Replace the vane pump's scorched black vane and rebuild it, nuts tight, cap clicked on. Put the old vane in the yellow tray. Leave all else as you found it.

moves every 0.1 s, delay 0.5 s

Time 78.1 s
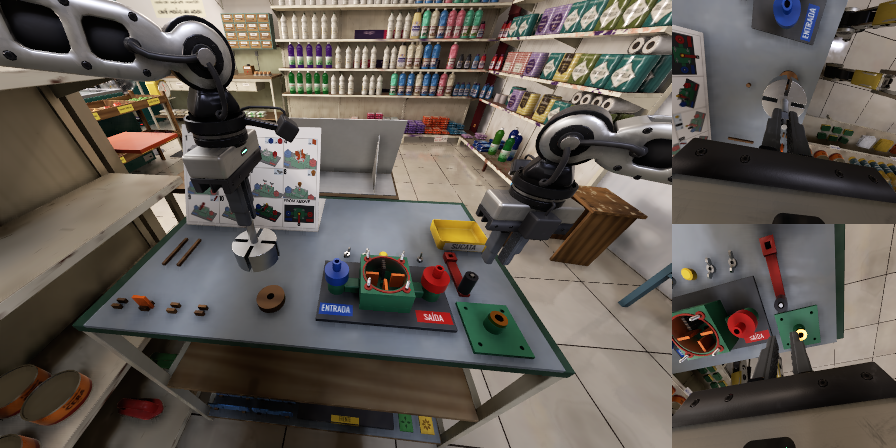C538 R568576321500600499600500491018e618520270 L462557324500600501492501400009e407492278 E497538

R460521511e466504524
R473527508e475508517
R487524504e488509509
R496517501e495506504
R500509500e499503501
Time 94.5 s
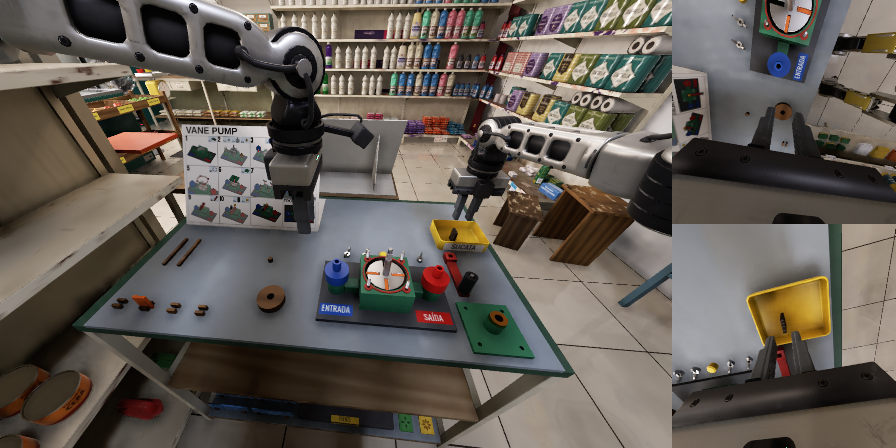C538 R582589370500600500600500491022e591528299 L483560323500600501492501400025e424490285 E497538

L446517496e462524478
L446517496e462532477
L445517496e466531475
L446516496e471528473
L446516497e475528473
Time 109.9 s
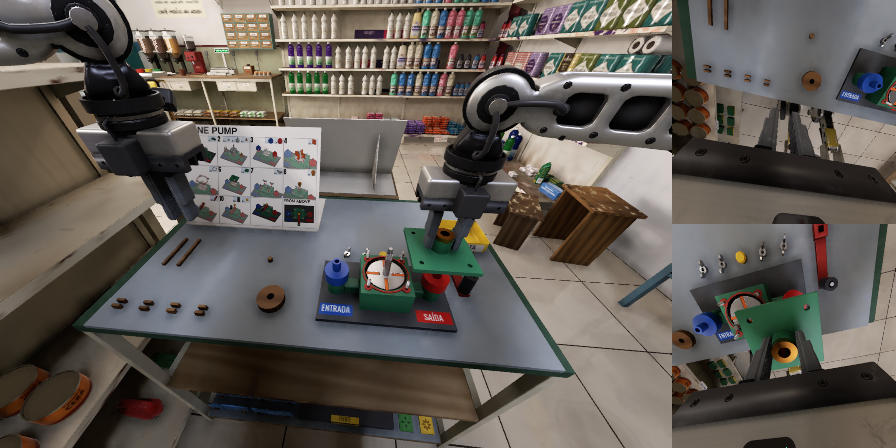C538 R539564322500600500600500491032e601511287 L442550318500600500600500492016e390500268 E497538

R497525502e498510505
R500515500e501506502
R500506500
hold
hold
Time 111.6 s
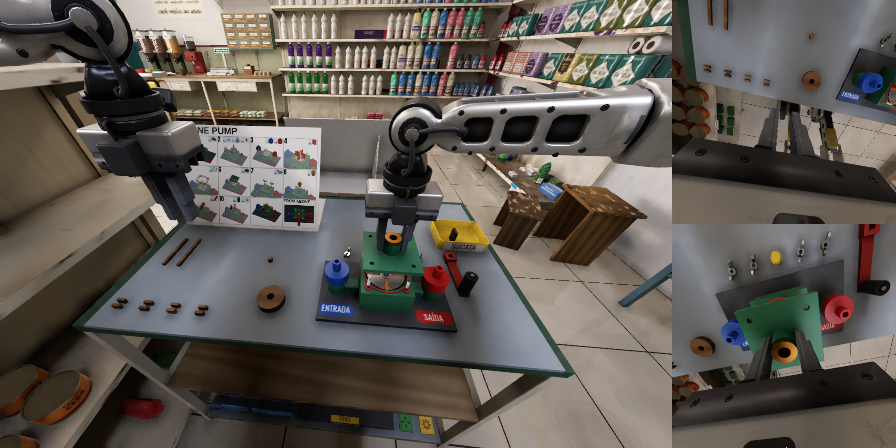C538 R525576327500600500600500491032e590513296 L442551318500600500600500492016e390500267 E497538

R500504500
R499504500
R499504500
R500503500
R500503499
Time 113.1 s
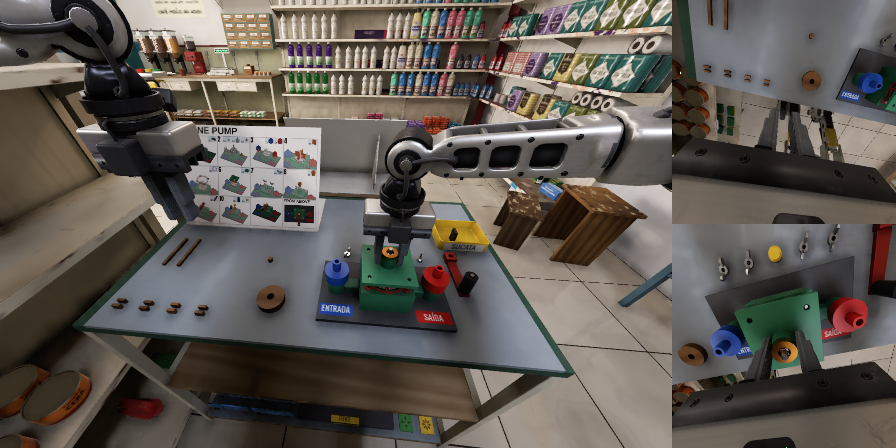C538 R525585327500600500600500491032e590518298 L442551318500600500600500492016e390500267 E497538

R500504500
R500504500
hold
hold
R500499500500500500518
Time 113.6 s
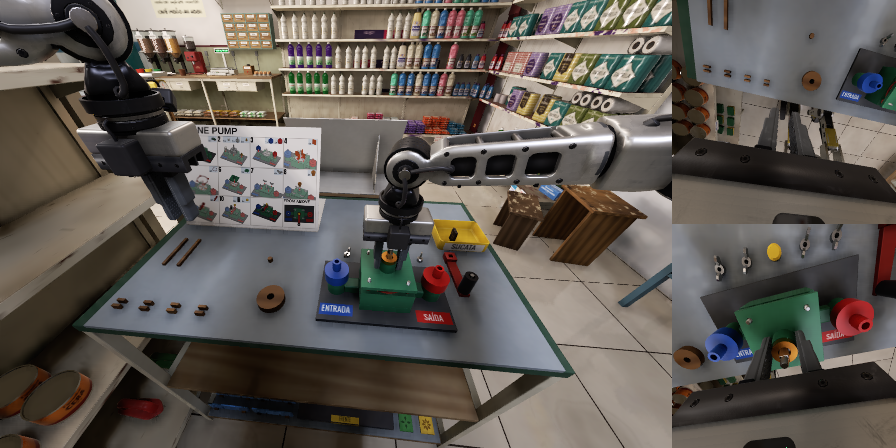C538 R525588327500600500600500491032e589519298 L442551318500600500600500492016e390500267 E497538

R500501500
hold
R500501499
hold
R500492500
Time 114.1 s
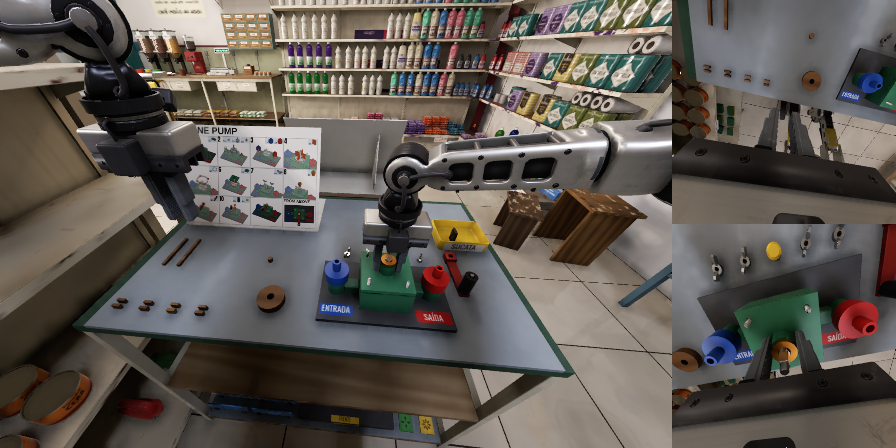C538 R525590327500600500600500491032e589520298 L442551318500600500600500492016e390500268 E497538

R500480500
R500465501
R500453501e501477493
R499446502
R498446502
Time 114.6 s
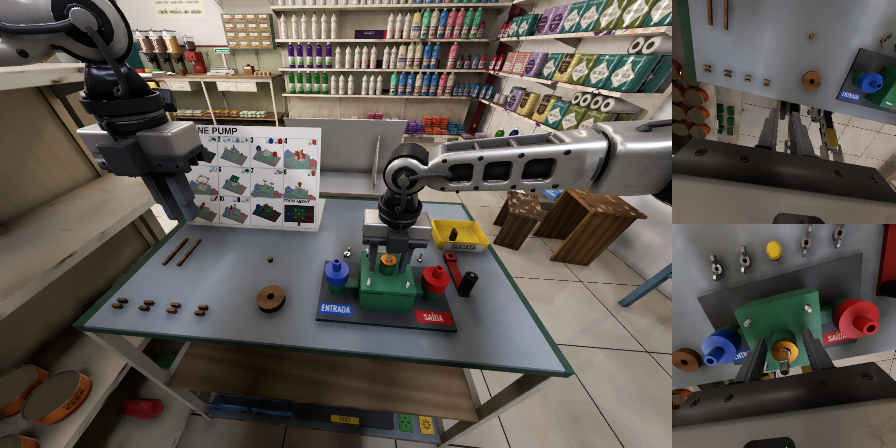C538 R525590327500600500600500491050e589520298 L442551318500600500600500492016e390500268 E497538

R496456504
R495468508
R492489513
R488511519
R485530525
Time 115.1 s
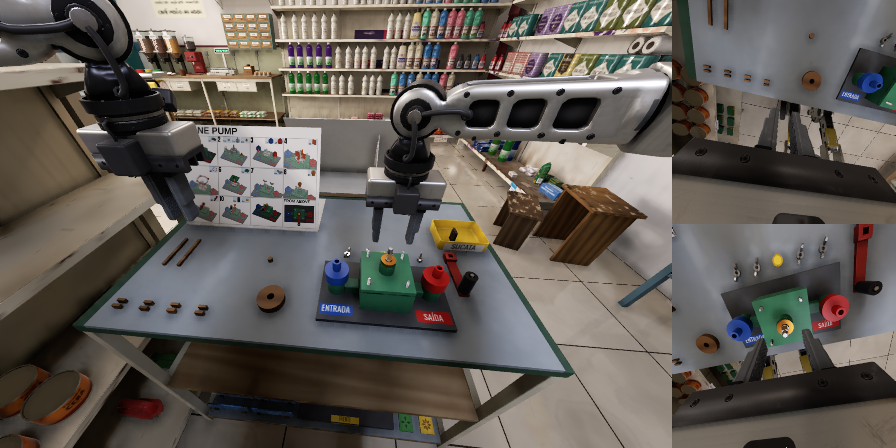C538 R525564328500600500600500491050e589509295 L442551318500600500600500492016e390500268 E497538

R483540529500499500477
R481544530
R480544531
R481544531
R482545530
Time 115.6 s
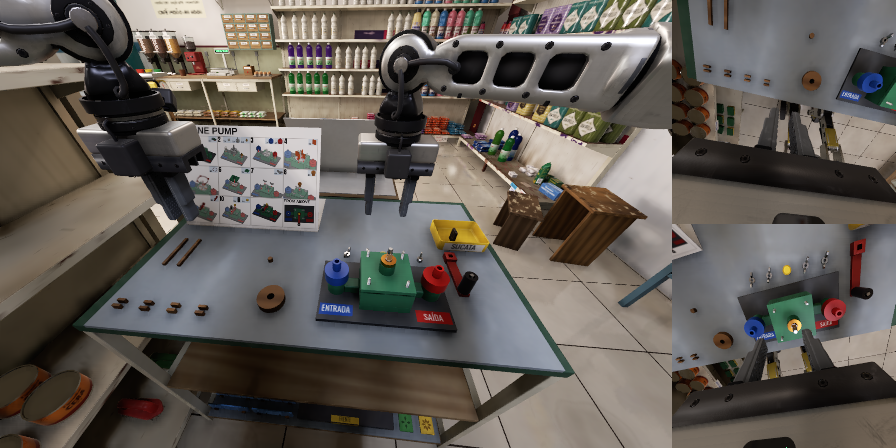C538 R519562336500600500600500491050e581509299 L442550318500600500600500492016e390500268 E497538

R485544524
R489542517
R494534509
R498523503
R500512501
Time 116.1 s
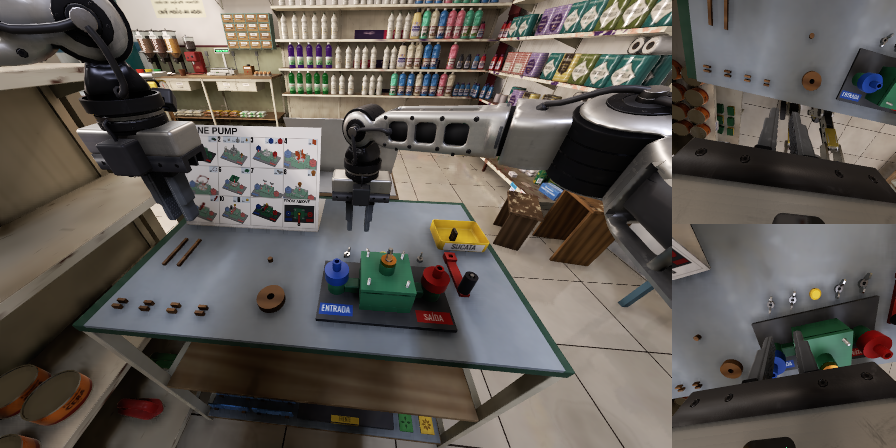C538 R510583350500600499600500492027e568519306 L442550318500600500600500492016e390500268 E497538

hold
hold
R500501500
R500506500
R501513500500499500500
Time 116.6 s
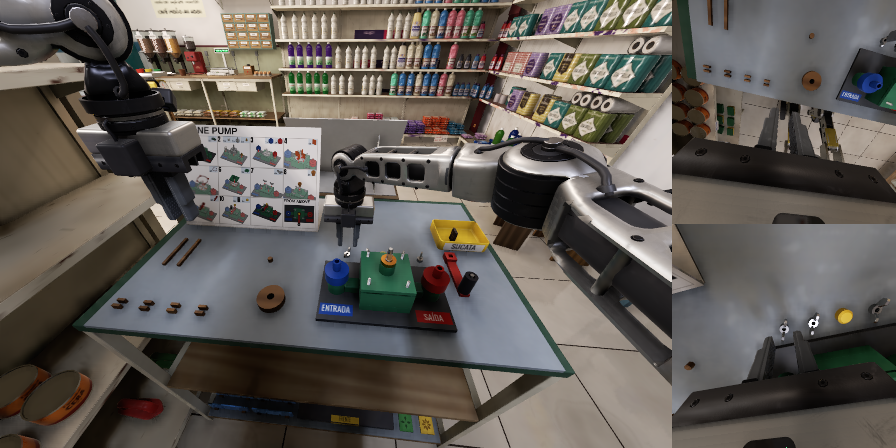C538 R506600356500600499600500492027e558531308 L442550318500600500600500492016e390500268 E497538

R500518501
R500519501
R500514500
R501508500
R500504500
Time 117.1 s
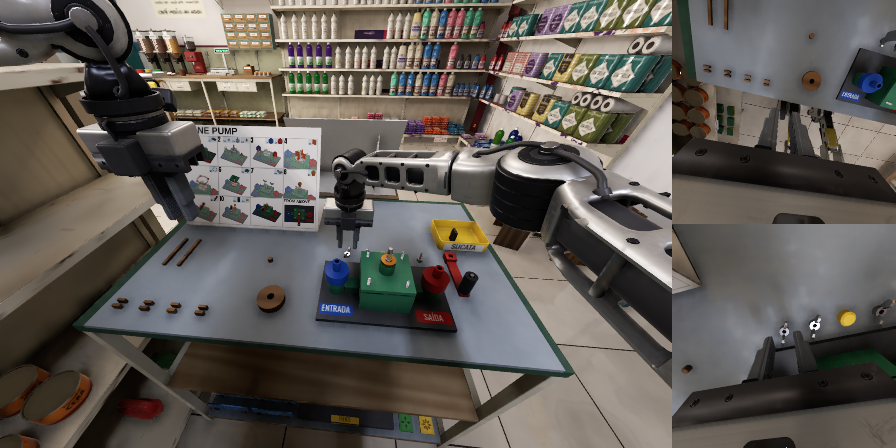C538 R506604357500600500600500492027e558533308 L442550318500600500600500492016e390500268 E497538

R500503500
hold
hold
R500500500500500500473
hold
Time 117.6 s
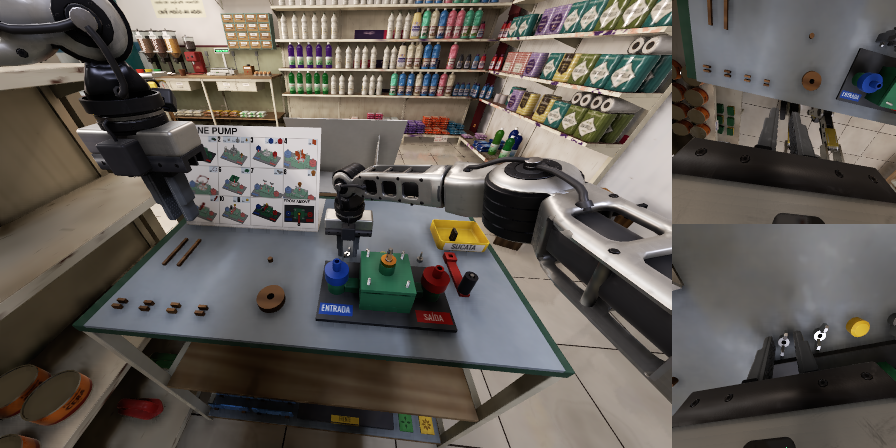C538 R507610357500600500600500493027e557536308 L442550318500600500600500492016e390500268 E497538

hold
hold
hold
hold
R500488500
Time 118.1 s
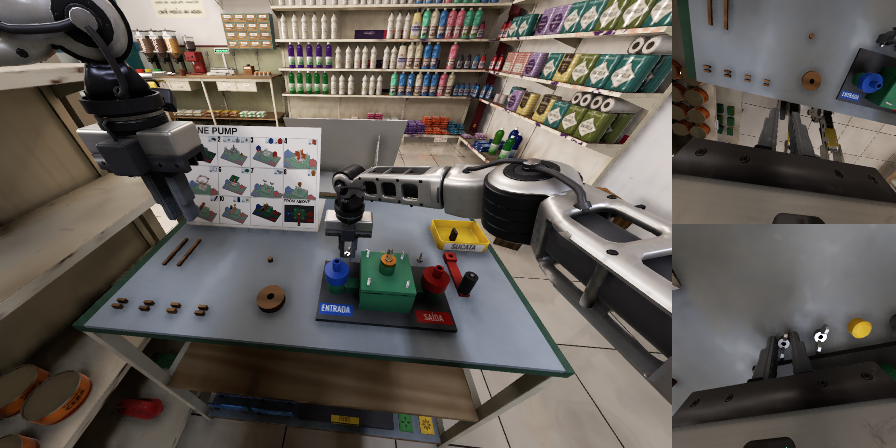C538 R507610357500600500600500493013e556537308 L442550318500600500600500492016e390500268 E497538

R500474498
R502461491500499500500e514471498
R504456481500496500500e521469497
R507459470500484500500e529471494
R509467460500472500500
R511473453499468500500
R511477451499469500500
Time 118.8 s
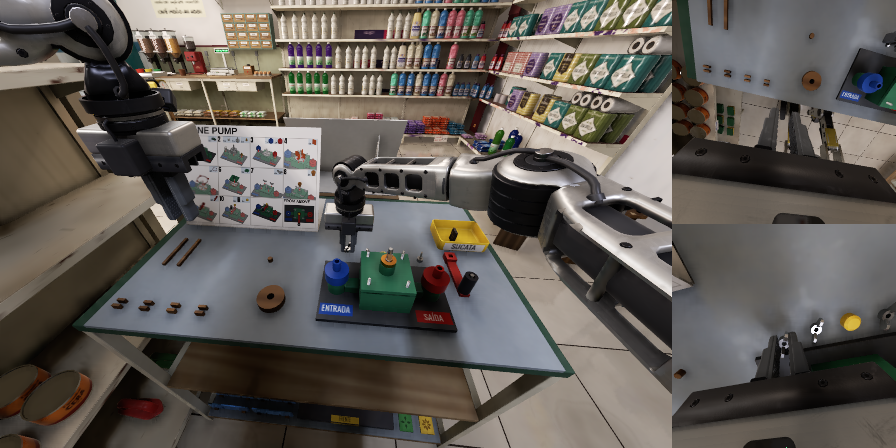C538 R507601355500600500600500493013e559531308 L442551318500600500600500492016e390500268 E497538

R510481453499468500500
R509486458499468499500
R507497466499478499500
R505508475499490500500
R503514487
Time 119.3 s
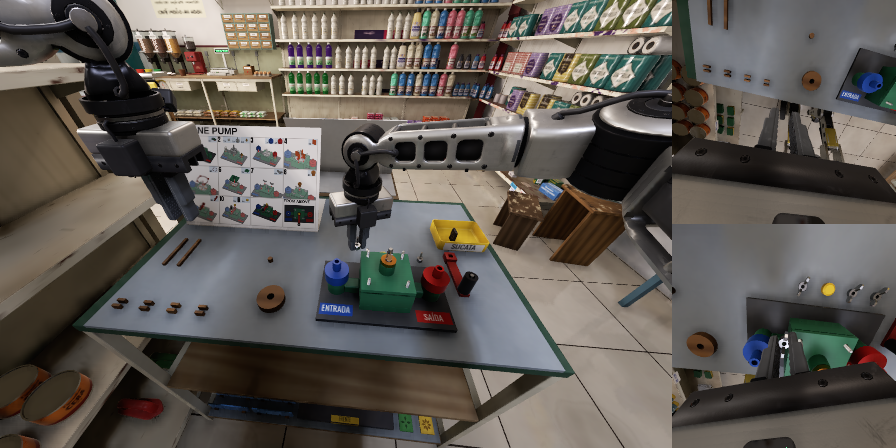C538 R511585337500600501595500531013e573520305 L442551318500600500600500492016e390500268 E497538

R501513495
R500508499
R500503500
hold
hold
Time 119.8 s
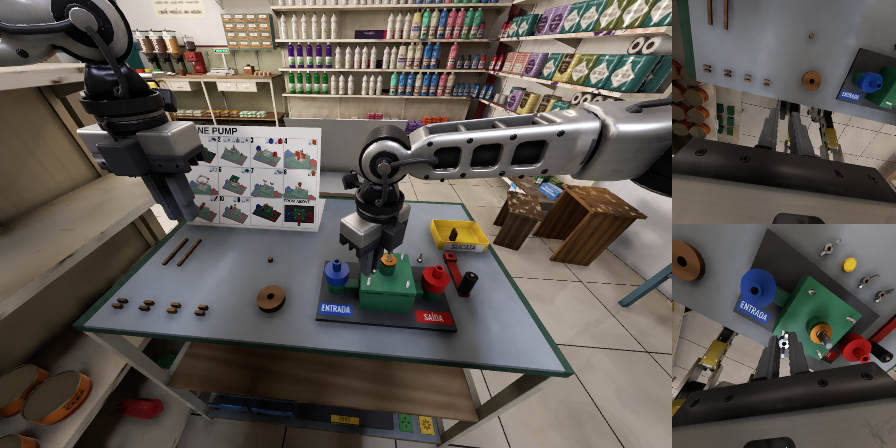C538 R515583319500600500577500564013e584518301 L442551318500600500600500492016e390500268 E497538

hold
R500500501
R499501501
R499503501
R500505500
R500506500
R500506500500501500500
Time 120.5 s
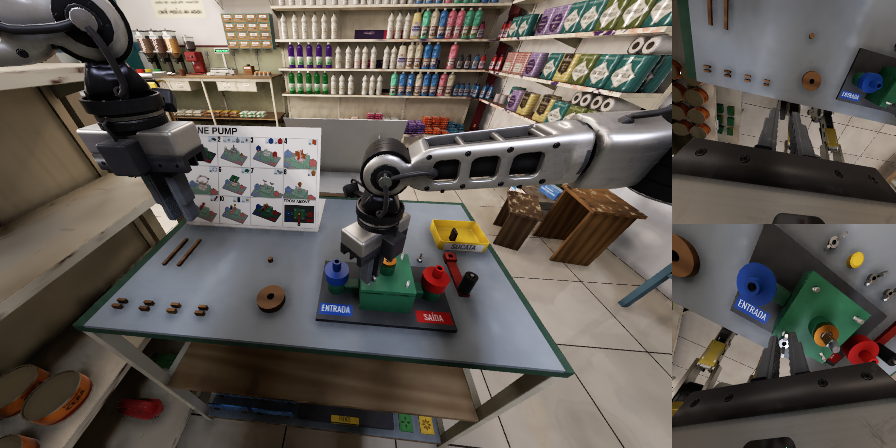C538 R515585318500600500577500564013e584519301 L442551318500600500600500492016e390500268 E497538

R500506500
R500506500
R500504500
hold
hold
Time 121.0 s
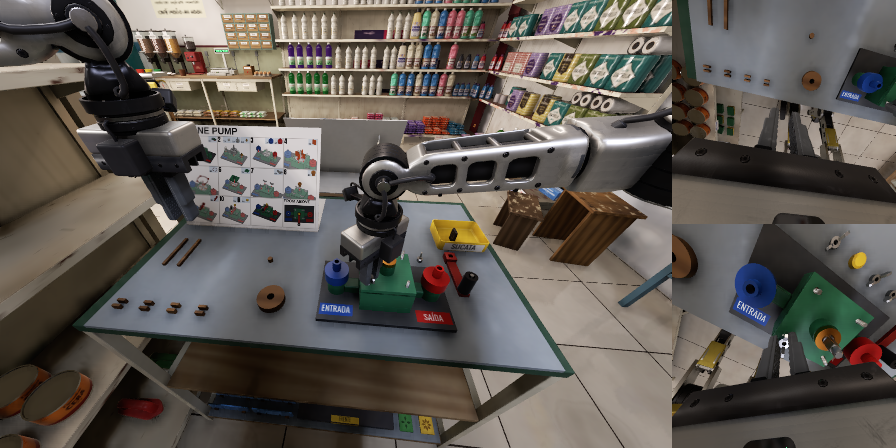C538 R515588319500600500577500564013e584520301 L442551318500600500600500492016e390500268 E497538

R500501501500500500511
hold
hold
hold
R500495499
R500484499
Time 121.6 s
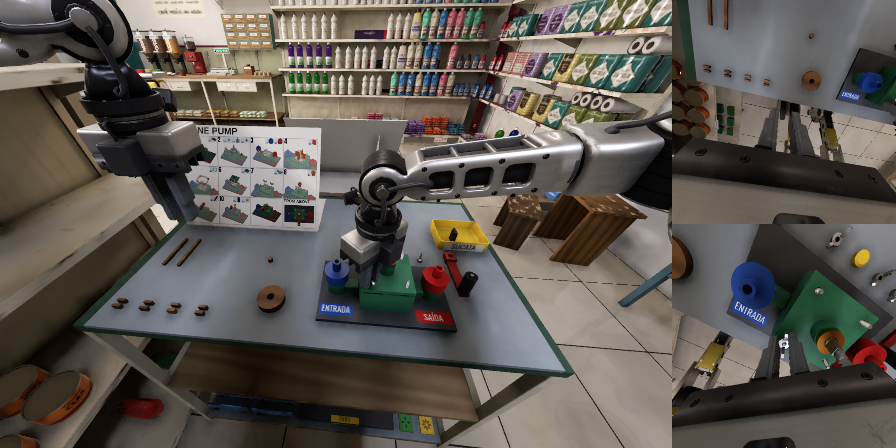C538 R515589319500600500577500564013e583521301 L442551318500600500600500492016e390500268 E497538

R496479500e497486498
R486486502500499500500
R480496504
R486500503
hold
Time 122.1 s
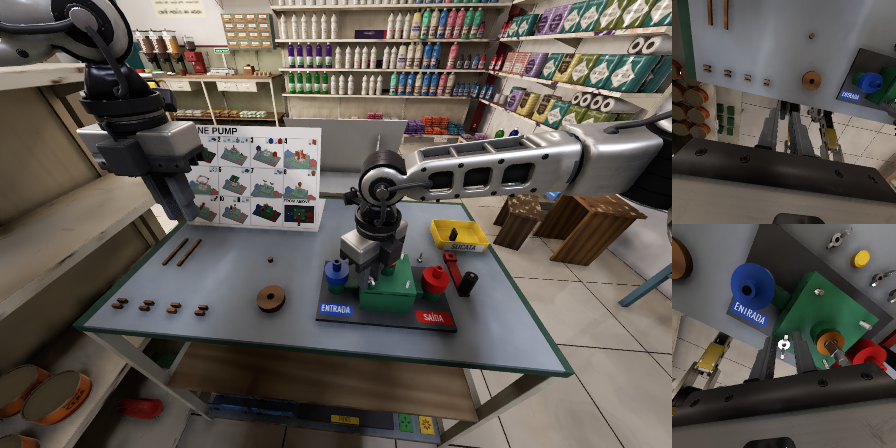C538 R515589319500600500577500564024e583520301 L442551318500600500600500492016e390500268 E497538

hold
R501500500500500500476
hold
R500500500
hold
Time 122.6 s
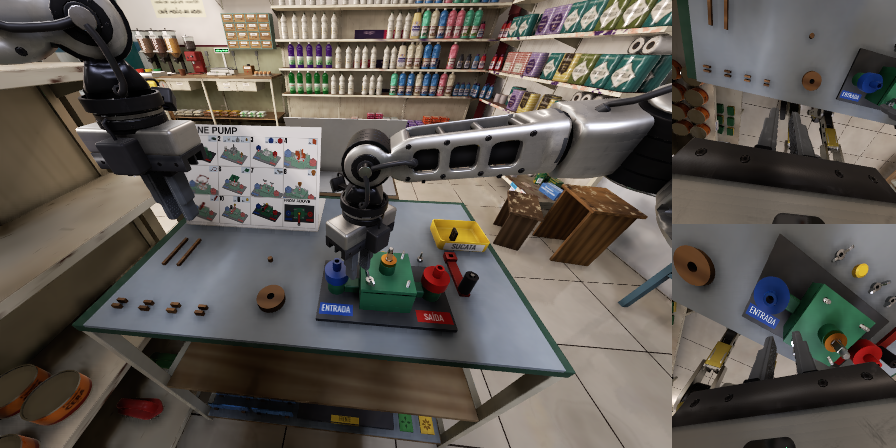C538 R509583320500600500577500564024e578517302 L442550318500600500600500492016e390500267 E497538

R500503500
R500509500
R504511503
R513507512
R523502514
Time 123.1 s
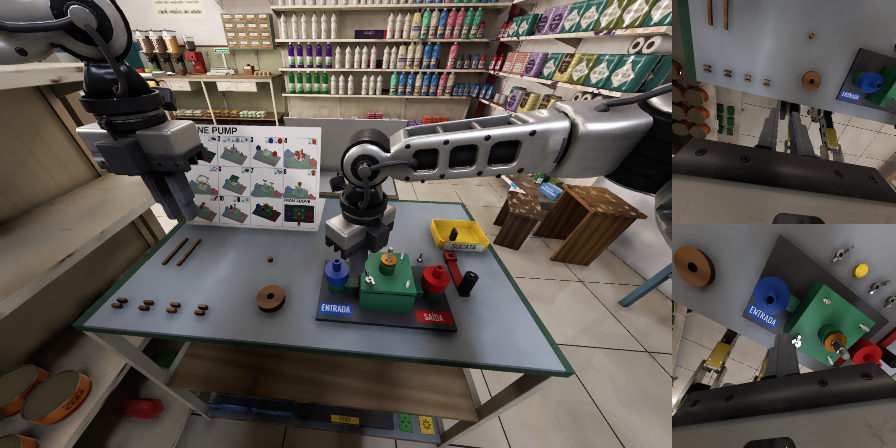C538 R509583320500600500577500564000e578517303 L442550318500600500600500492016e390500268 E497538

R529500502
R524500486
R511500474
R494500472
R478500483500500500500
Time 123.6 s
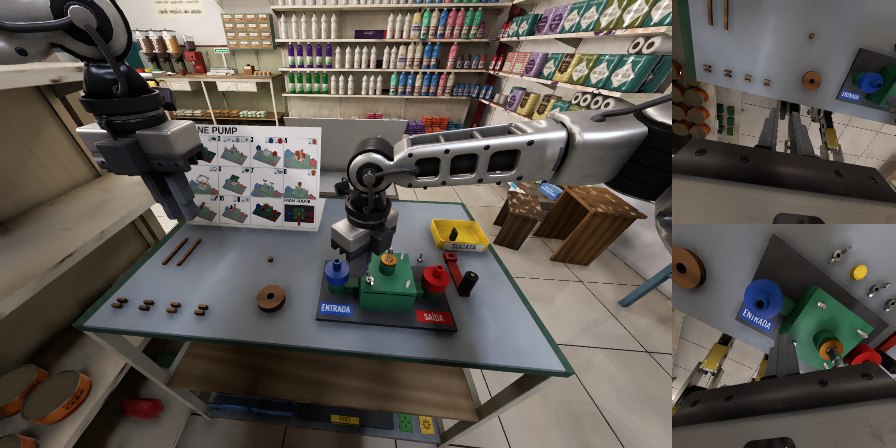C538 R512586323500600499577500564000e580519303 L442550318500600500600500492016e390500268 E497538

R471500496
R476500514
R488500526
R506500528
R521500518e515499494
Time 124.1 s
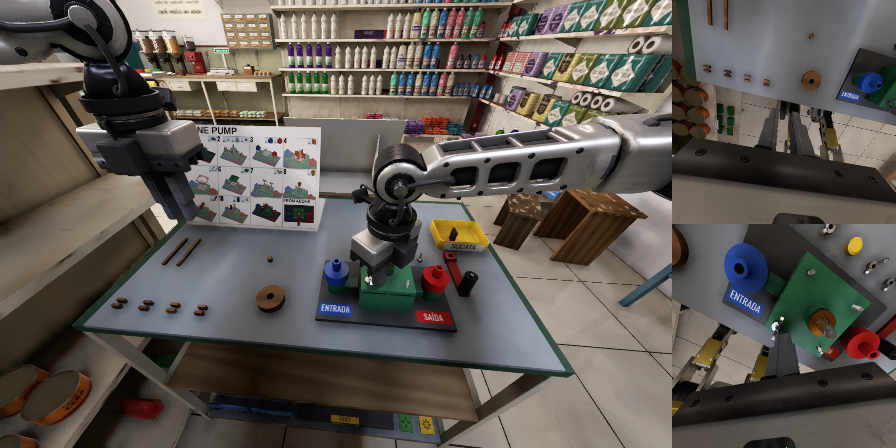C538 R516586314500600500577500564000e585518300 L441550318500600500600500492016e390500268 E497538

R529500503
R525500486
R511501474
R494501472
R478500483
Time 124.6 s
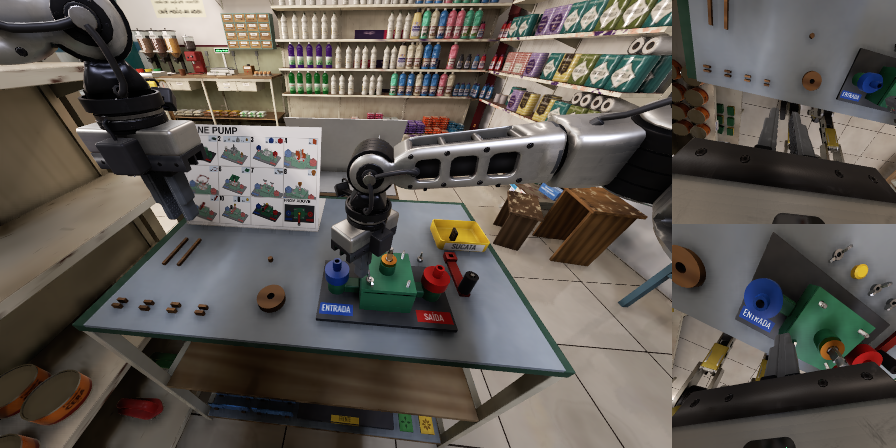C538 R514586323500600499577501564000e582519302 L442550318500600500600500492016e390500268 E497538

R471500497
R476500516
R489500527
R507500527
R522500517
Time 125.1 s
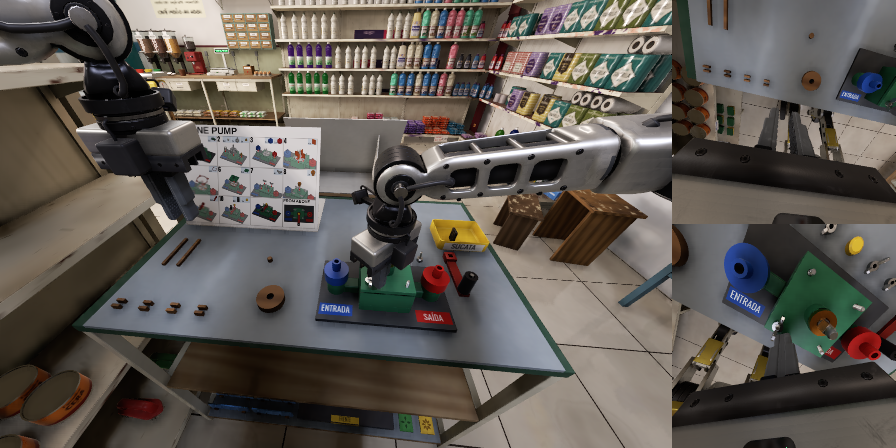C538 R517587314500600500577500564000e588518299 L441550318500600500600500492016e390500267 E497538

R529500502
R523501485
R509501473e512494493
R493500472
R478500484
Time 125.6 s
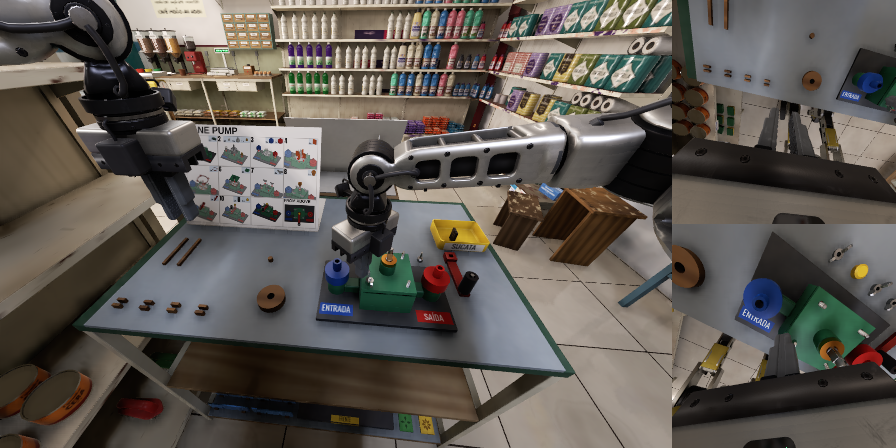C538 R514587323500600500577500564000e582520302 L442550318500600500600500492016e390500268 E497538

R471500498
R477500516
R489500527
R508500527
R523500516
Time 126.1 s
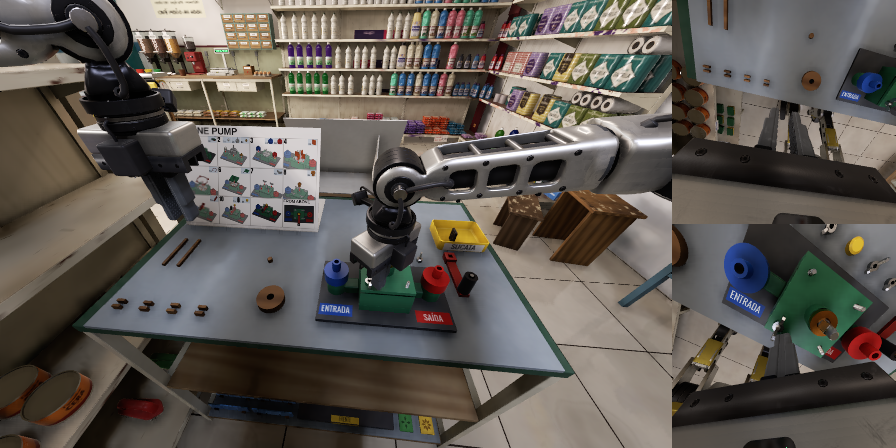C538 R516587314500600500577500564000e585518300 L441551318500600500600500492016e390500268 E497538

R529500501
R523501484
R508501473
R492501472
R477500484
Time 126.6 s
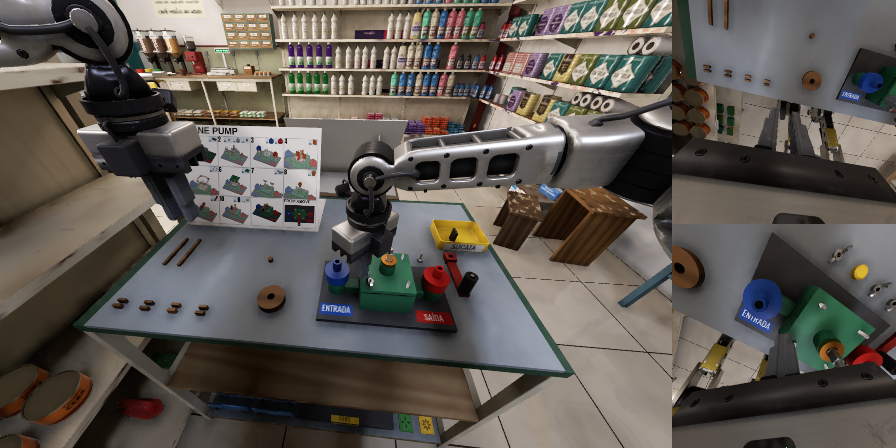C538 R514587323500600500577501564000e582520302 L442551318500600500600500492016e390500268 E497538

R471500499
R478500517
R489500526e486500505
R503500524
R512499517
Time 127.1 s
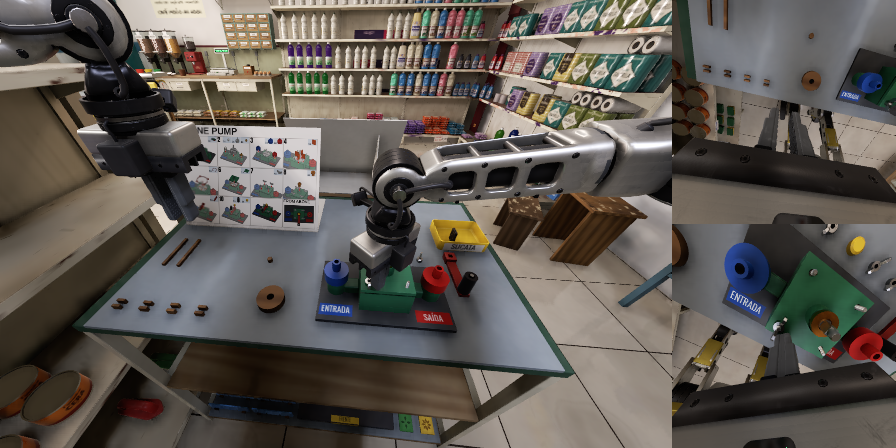C538 R515588314500600500577500564000e585519300 L441551318500600500600500492016e390500268 E497538

R515499512
R515500511
hold
R512500510
hold
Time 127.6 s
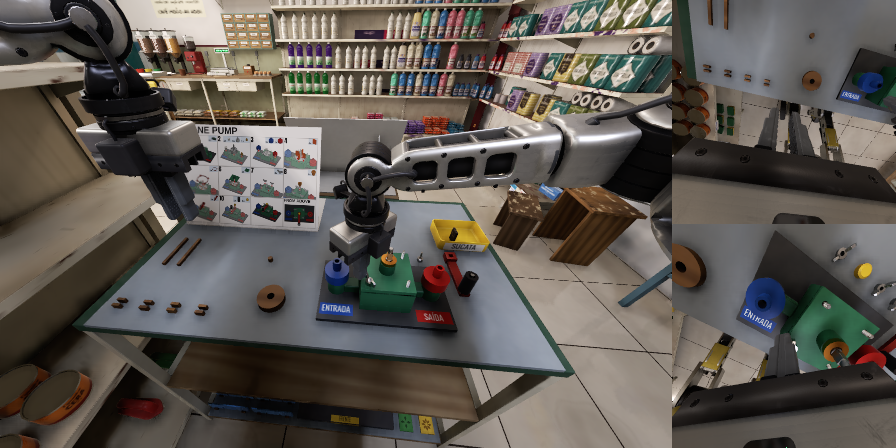C538 R511587322499600498576502564000e580520303 L442550318500600501600500492016e390500268 E497538

hold
hold
R503499508
R497496505
R497486504
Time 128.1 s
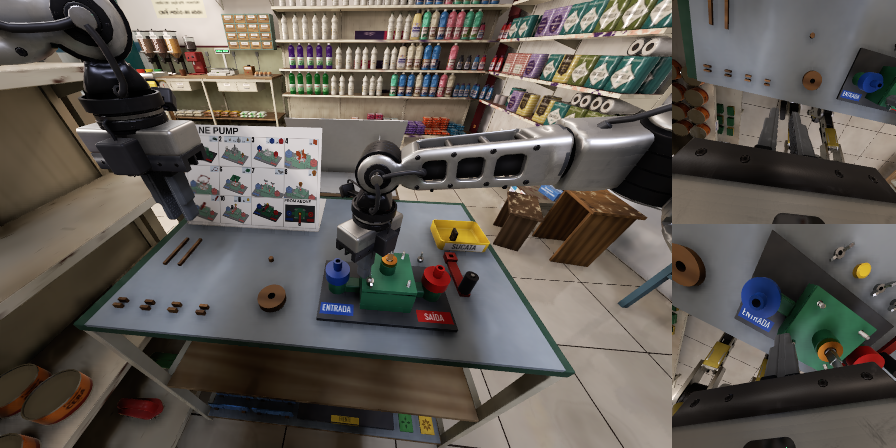C538 R513587322497600497576504564000e582520302 L442550318500600501600500492016e391500268 E497538

R500477503
R509475509501500499500
R519480518500504499500
R528493527500518500500
R533507532500532500527
R536519534500536500500
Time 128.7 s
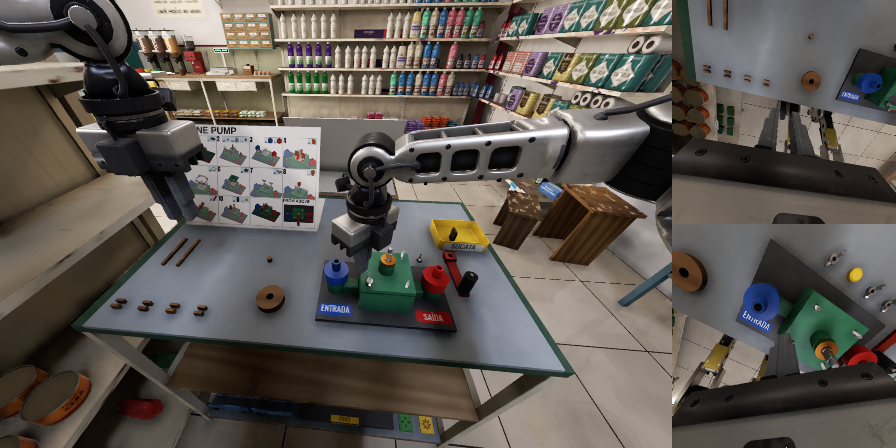C538 R511582323499600500577501564000e580517302 L442550318500600500600500492016e390500268 E497538

R536524535500534500500
R535527534500534499500e506510499
R533529532500533499500
R527531526501521500500
R521531519
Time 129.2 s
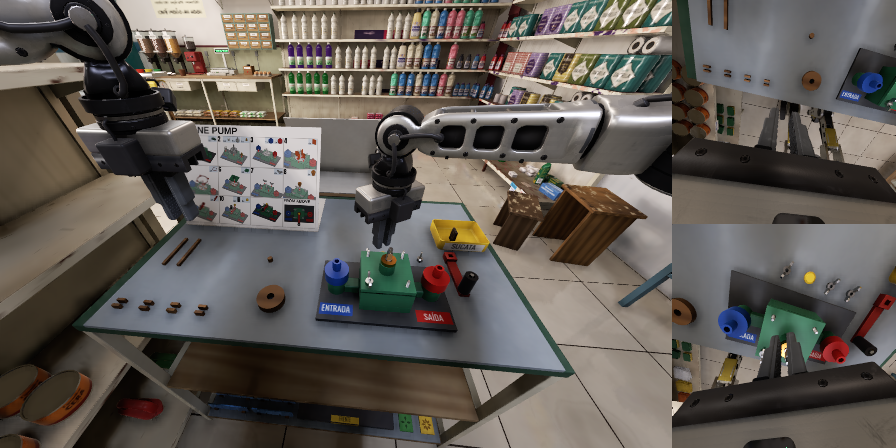C538 R524579335500600500593500537024e585517300 L442550318500600500600500492016e390500268 E497538

R511524510
R503516504
R500508501
R500503500
hold
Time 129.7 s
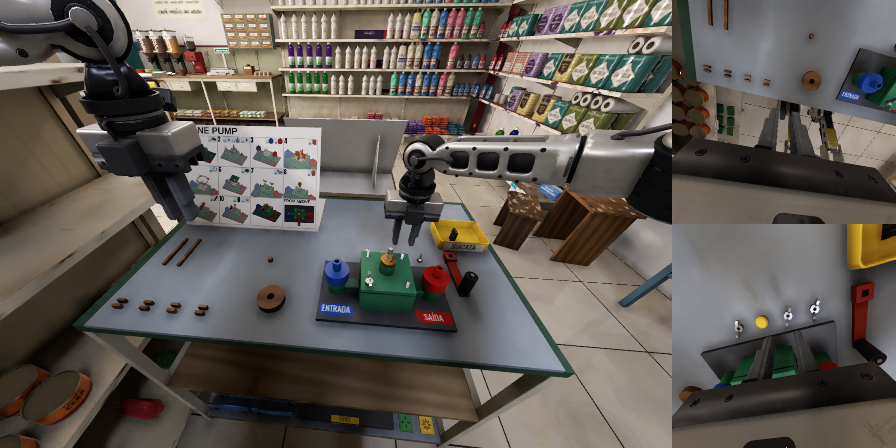C538 R541597352499600500599500487027e589526300 L442550318500600500600500492016e390500268 E497538

hold
R500506500
R500513500
R500519500
R500519501500499500500
R500514501
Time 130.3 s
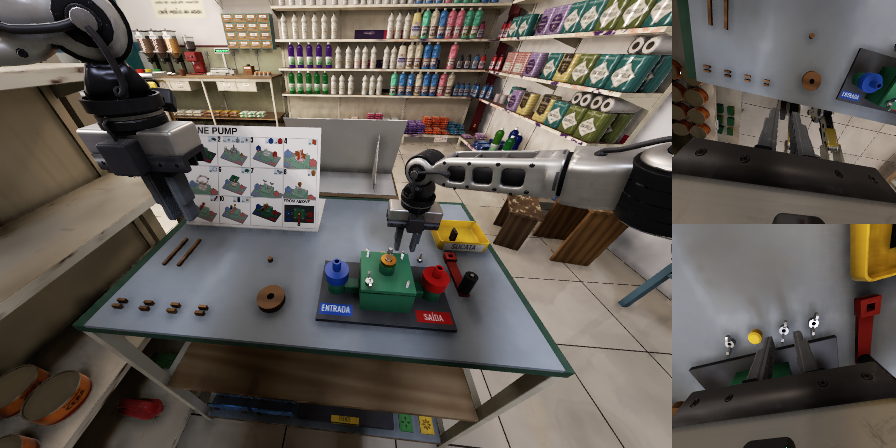C538 R542601353500600500599500488027e588528300 L442550318500600500600500492016e390500268 E497538

R500508500
R500504500
R500503500
hold
hold
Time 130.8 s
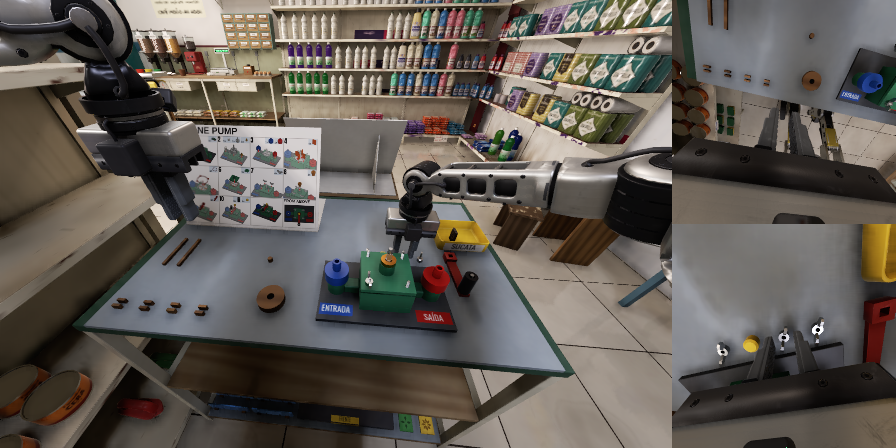C538 R542608353500600500599500488027e587532301 L442550318500600500600500492016e390500268 E497538

R500500500500500500473
hold
hold
hold
hold
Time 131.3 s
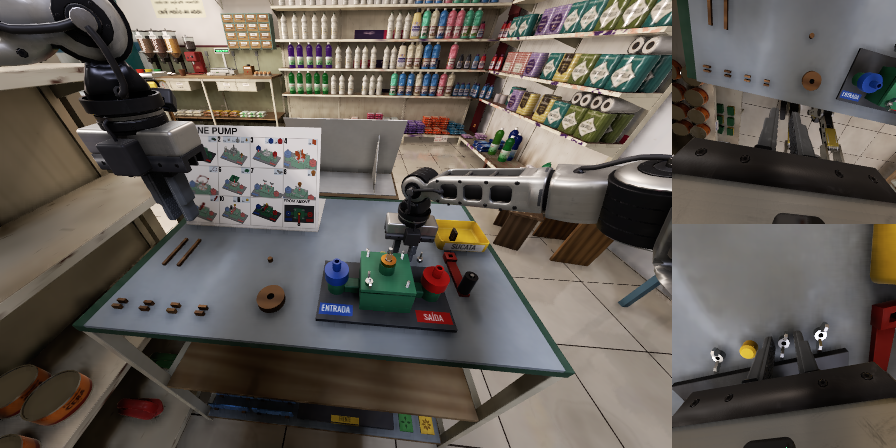C538 R542611353500600500599500489027e587533301 L442550318500600500600500492016e390500268 E497538

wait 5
R499487499
R498474497500498500500
R496464490500490500500
R494461482500480500500
R490458476500468500500
R489459473499460499500
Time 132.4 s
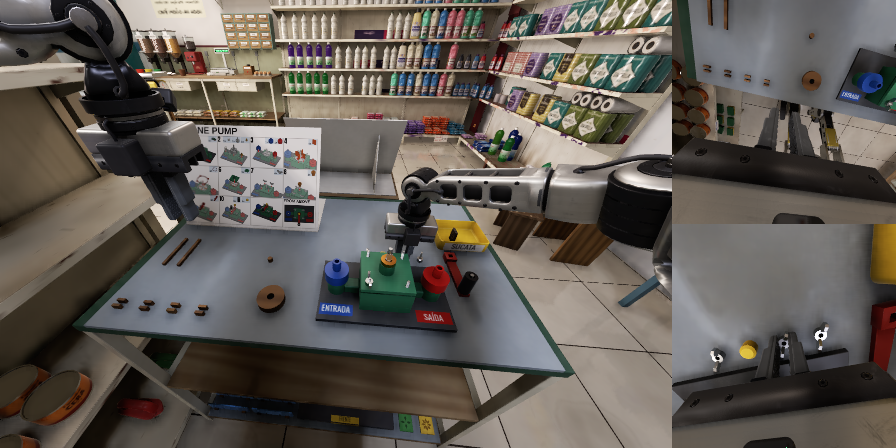C538 R542610353500600500599500489013e587533301 L442550318500600500600500492016e390500268 E497538

R490467476499460499500e506482493
R492478480499465500500
R493490483499477500500
R494499486500489500500
R496507492
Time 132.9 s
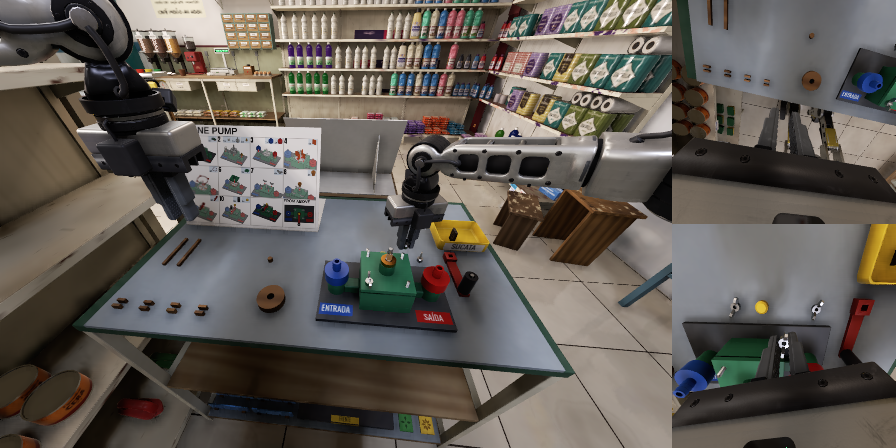C538 R538588344500600501595500532013e593522297 L442550318500600500600500492016e390500268 E497538

R498511497
R500508499
R500503500
hold
hold
